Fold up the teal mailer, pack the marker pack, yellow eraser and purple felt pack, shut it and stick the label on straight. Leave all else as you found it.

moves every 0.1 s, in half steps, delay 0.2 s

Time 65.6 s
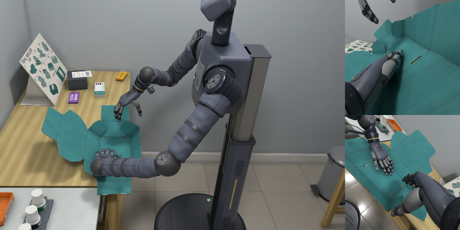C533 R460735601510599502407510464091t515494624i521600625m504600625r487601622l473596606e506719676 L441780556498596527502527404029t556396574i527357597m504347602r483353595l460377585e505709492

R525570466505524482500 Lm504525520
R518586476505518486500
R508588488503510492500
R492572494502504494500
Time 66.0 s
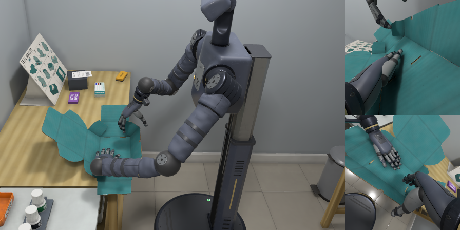C533 R467746594527596504405527484091t515494624i521600625m504600625r487601622l473596606e507725663 L441780556498596527502527404029t556396574i527357597m504347602r483353595l460377585e505709492

R471540497501500491500
R457512495500498486500
R451500494501500484500
R451496494502500482500
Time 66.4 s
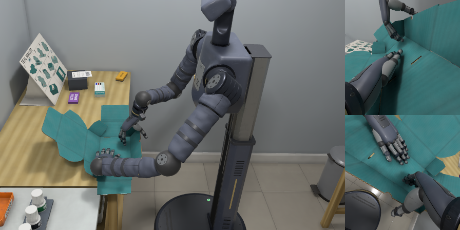C533 R466760592534594505407534489091t515494624i521600625m504600625r487601622l473596606e510727661 L441779556498596527502527404029t556396574i527357597m504347602r483353595l460377585e505709492

R455496496501500484500
R462502496502500487500t501505502e464484483 L508520491i500501500
R475512498502500489500t501506502e471486493 L512506489485502497500
R488518499501500491500t501509503e484490499 L517490485485500497500m505524520
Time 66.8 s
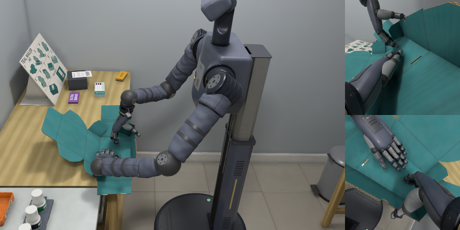C533 R457759591546589506412546488096t514489623i521600625m504600625r487601622l473596606e502724655 L441779556498596527502527404029t556396574i526357597m504347602r483353595l460377585e505709492

Rt501508503r500499500l499503499 L520478482i501499500
R503516502t501511503i500498500m500498500r500494500l499499501 L520472482489498498500i500499500m505521516
L517466482489494498500
L515456478488488497500m502510506
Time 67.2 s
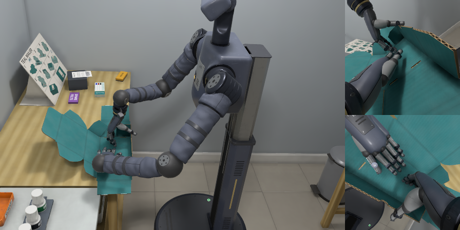C533 R454759590551586506415551489096t514485622i521598626m504599625r487600622l473597606e497722653 L443775554499597524503524403024t556396574i527357597m505357612r483353595l460377585e507706487

L518444473485480497500m501502501
L520434470483472496500m497484488
Rt501509503 L520430470482468495500m496480485
Rt501507502i501500500m500501500 L515434471484466492500m496482486e513444453
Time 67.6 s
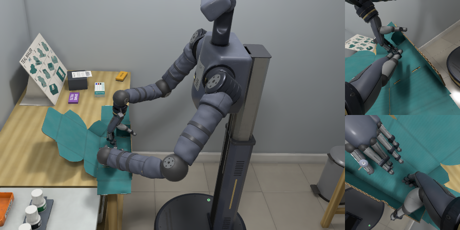C533 R454759590550586506415551489096t514486622i520596626m504597625r487595622l472596607e497722654 L447766549499599516513516402017t556396574i526357597m509372623r483353595l460377585e511700477

Rt501506502i501501500 L503440473487466487500m498490491
Rt501506502 L496450473491466484500m499494493
Rt501505502i500502500m500501500 L488462475496466481500
Rt501505502 L481470475500468478500
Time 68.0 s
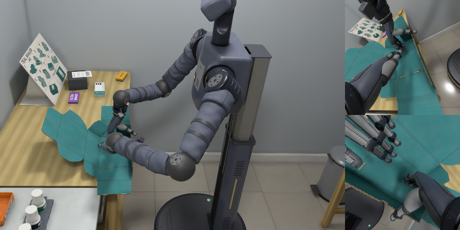C533 R454759590550586506415551489096t514486622i521597626m504598625r487595622l472596607e497722654 L450752543502600504537503407028t556396574i526357597m505350607r483352595l460377585e514689467

Rt501505502 L475476476503468478500m500499499
Rt501509503i500501500 L474480475506468477500
Rt501513504i500499500m500499500 L475482476506468477500
L475482476503468478500
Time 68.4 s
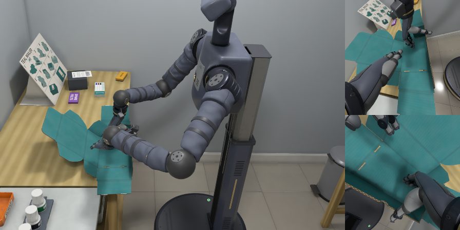C533 R454759590550586506414550489096t514483621i520597626m504598625r487595622l472596607e497722654 L448744537515599505558495419029t556396574i526357597m504347602r483352595l460377585e514685465

L474482478503468478500
L474482478505470479500
L474482475505470479500
Rt501509503 L475482473503468478500
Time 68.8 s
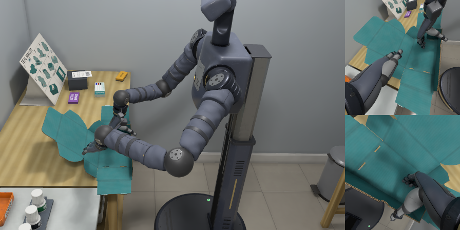C533 R454759590550586506414551489096t514485622i520597626m504598625r487595622l472596607e497722654 L443740532529595514575486435029t556396574i526357597m504347602r483352595l460377585e512683465

Rt501507502i501501500m500501500 L476482474503468478500
Rt501507502 L475482476505470479500
Rt501510503i501500500 L475482476505470479500
Rt501510503i500499500m500499500 L480486479503472481500
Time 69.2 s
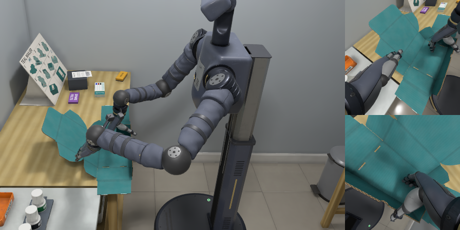C533 R454759590550586506415551489096t514484622i520597626m504598625r487595622l472596607e497722654 L439736527540588525585475453029t556396574i526357597m504347602r483352595l460377585e510682466

Rt501509503i501500500 L484488484503480485500
Rt501507502i500501500m500501500 L488492489502488489500
Rt501506502i500502500 L493498496501494496500
Rt501506502
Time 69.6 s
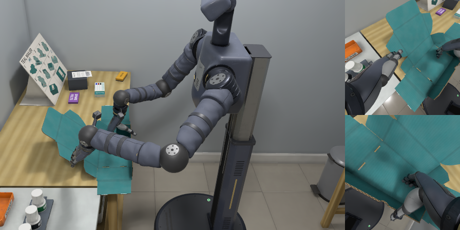C533 R454759590550586506414550489096t514485622i521597626m504597625r487595622l472596607e497722654 L435732523545581536588464469029t556396574i526357597m504347602r483352595l460377585e508680466

Rt501505502 L498502499
Rt501505502
Rt501505502i501503499
Rt501509503i501501500
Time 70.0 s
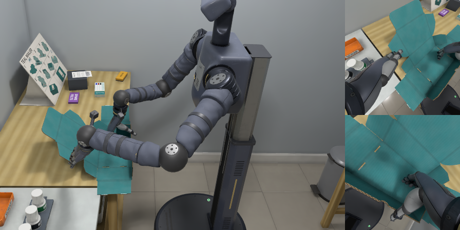C533 R454759590550586506414550489096t514484622i520597626m504598625r487595622l472596607e497722654 L435731523546580538588463472029t556396574i526357597m504347602r483352595l460377585e507680467

Rt501513504i500499500m500499500
hold
hold
hold
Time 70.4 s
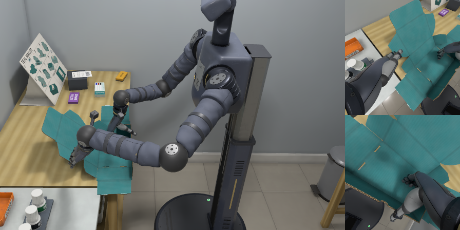C533 R454759590550586506414550489096t514485622i521597626m504598625r487595622l472596607e497722654 L435731523546580538588463471029t556396574i526357597m504347602r483352595l460377585e507680467

hold
Rt501509503i501500500
Rt501507502i501501500m500501500 L497502501
Rt501506502
Rt501510503i500500501
Rt501510503i500499500m500499500 L497502501
Rt501509503i500501500
Rt501507502m499500500
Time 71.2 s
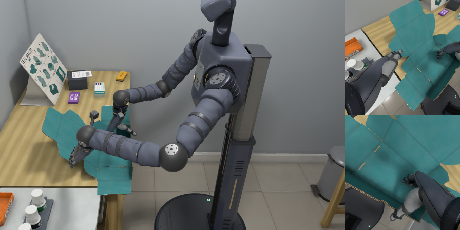C533 R454759590550586506414551489096t514485622i521596626m504598625r487595622l472596607e497722654 L434731523546580538588463471029t556396574i526357597m504347602r483352595l460377585e507680467

Rm500501500 Lt501502502i498506507m500504504r500501501
Lt501512509i492532525m499534521r500519517l500505505
Lt495526513i490565531m499584515r503563525l504533519
Lt483538511i493578521m501601475r506598497l513571507
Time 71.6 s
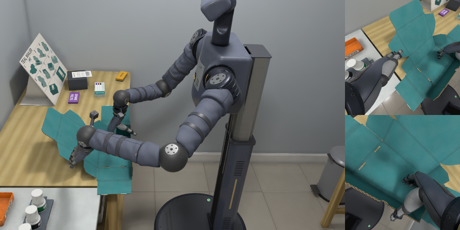C533 R454759590550586506414550489096t514486622i520596626m504598625r487595622l472596607e497722654 L434731523546580538588463471029t556396575i526358598m504347603r483353595l460377585e507680467

Lt470545499i498561505m503573452r507585456l516577476
Lt473536495r501546448l511551459
Lt483521494i501513497r500509470l506516468
Lt493508498i500505499m500501495r501501493l503501486
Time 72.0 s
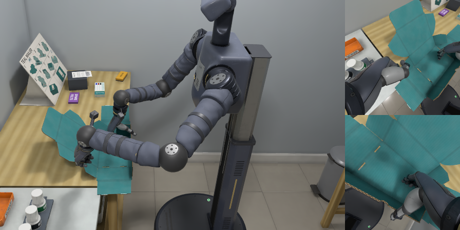C533 R454759590550587506414550489096t514486622i520596627m504598625r487595622l472596607e497722654 L434731523546580538588463471000t540432587i516436628m505452592r489450599l471446595e507680467

L496502499t496504499i500505499r501500496l501499495
Rt501505502i501502499 L486514500501494496500t498503499i500505499m500500499r501500497e491498506
Rt501504502i501503499m500501500 L473532501503488492500i500503499
L456554501505482489500
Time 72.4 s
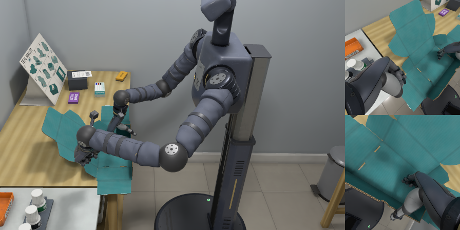C533 R454759590550587506414550489096t514486622i520596627m504598625r487595622l472596607e497722654 L434731523546580538588463471000t523453582i517449625m506457574r490460569l477462561e507680467

L443574502506476487500
Rt501512503i500499500m500499500 L447584503506476487500
L461588505504482491500
Rt501511503 L477584506501490496500
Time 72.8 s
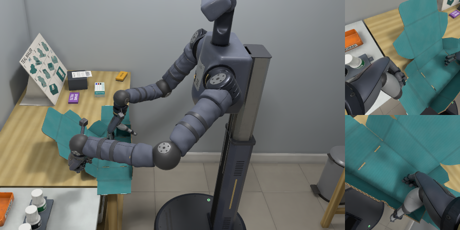C533 R454759590550586506414550489096t514484621i521597626m504598625r487595622l472596607e497722654 L426742523546575546588457481000t521456581i517454624m506457574r490460566l477461560e501684474

L489578512
L495556525
Rt500506502i500501500 L495528540
Rt500505502m500501500 L510496538e506498492
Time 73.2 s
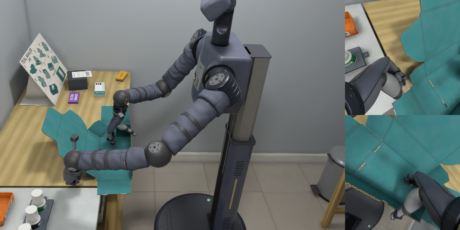C533 R454760590550586506414550489095t515487622i521596626m504598625r487595622l472596607e497722654 L420759525546572552587453488000t521456581i517454624m506457574r490460566l477461560e495692484

Rt501504502i500502500 L531472528500498500500e529488457
Rt501505502 L551460520499492504500e550484433
L565462525500486510500e564486427
Rt501513504i501500500m500499500 L560468540498480513500i500498501
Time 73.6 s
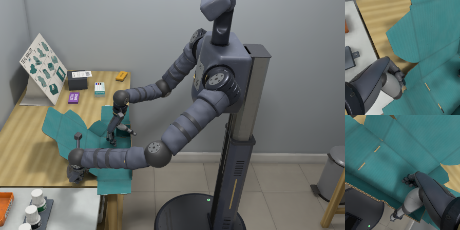C533 R453760590550586506414550489096t514484621i521596626m504598625r487595622l472596607e497722654 L423760532545573552588453489000t521456581i517454624m506457574r490460566l477461560e497692483

L548474557495474518500i500497501
L527478571493476522500
L505484578492482526500i500499500
L483494571492492523500
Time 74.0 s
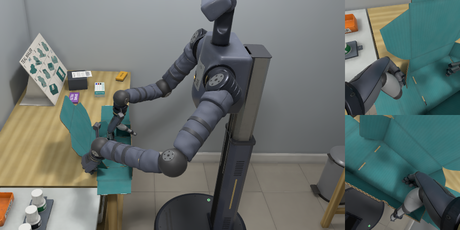C533 R454759590550586506414551489096t514485622i520597626m504598625r487595622l472596607e497722654 L435753540529578555593463503000t521456581i517452625m506457574r490460566l477461560e509689470

L467504555492498516500
Rt501507502m500501500 L459514542493500510500i500502499
Rt501506502i500501500 L458518534496500507500
Rt501505502 L466516525495500504500i500501500
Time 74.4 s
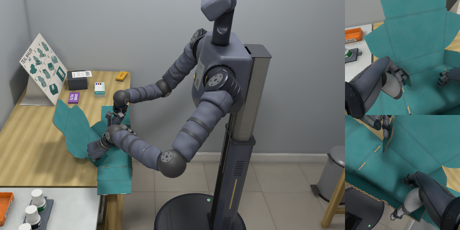C533 R454759590550586506414551489096t514486622i521597626m504597625r487595622l472596607e497722654 L432751554512585551597479512000t521456581i517451625m506457574r490460566l477461560e507694475

Rt501505502i500502500m500501500 L477508516
Rt501505502i500503499 L499492502499502502500
Rt501510503i500501500 L518474488502502504500i500501500
Rt501512504i501500500m500499500 L533456476502504504500i499500500e526476455
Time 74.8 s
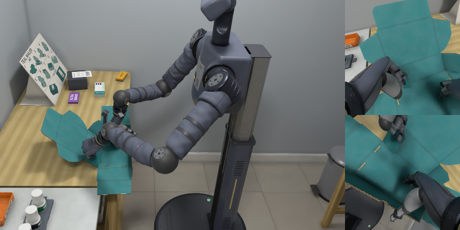C533 R454759590550586506414550489096t514483621i521596626m504598625r487595622l472596607e497722654 L425754560509587549598482512000t521456581i517453624m506457574r490460566l477461560e501697482

L543446471502506504500i499499500e530468448
L552448470503508507500i500499500e543468444
Ri500499500 L560456468501510513500e555470443
L570472465497516519500
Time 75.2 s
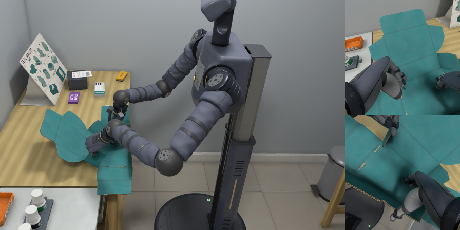C533 R454759590550586506414550489096t514484622i521597626m504598625r487595622l472596607e497722654 L432745556508587549598485509000t521456581i517453624m506457574r490460566l477461560e506692474

L578488463492520526500
L581496466493520529500
L581498466493520532500
L580498464491522530500
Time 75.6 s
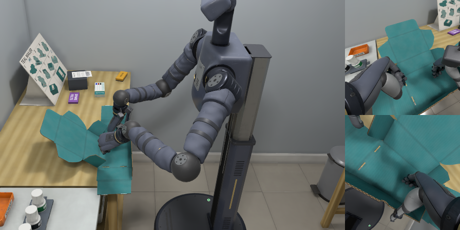C533 R454759590550586506415551489096t514484622i520597626m504597625r487595622l472596607e497722654 L447739549500589546600500499000t521456581i518454624m506457574r490460566l477461560e520687462

L580500464491522530500
L570512472493518532500
L559528484494516530500
L543542497496514531500
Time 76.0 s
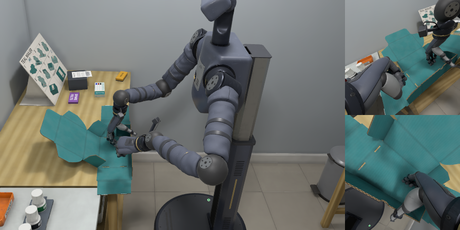C533 R454759590550586506415551489096t514484622i520597626m504597625r487595622l472596607e497722654 L464738541486590542596523483000t521456581i518454624m506457574r490460566l477461560e540679454

L529556507498512532500
L510564509499510526500e556576535
L479558503498508513500e519564532
L448542501501506503500e474542521
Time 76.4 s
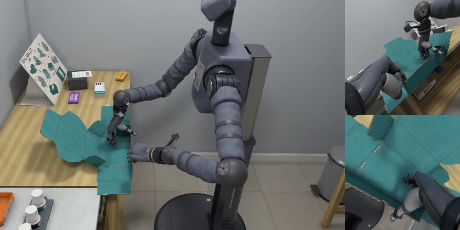C533 R454759590550586506415551489096t514484622i520597626m504597625r487595622l472596607e497722654 L473745540470586541586544472000t521456581i518455624m506457574r490460566l477461560e555685455

R503516502 L441520506504504491500e433506503
L446506509503504481500i500498501e409476489
L450498510503506478500e402462487
L458498515504506476500e404458493
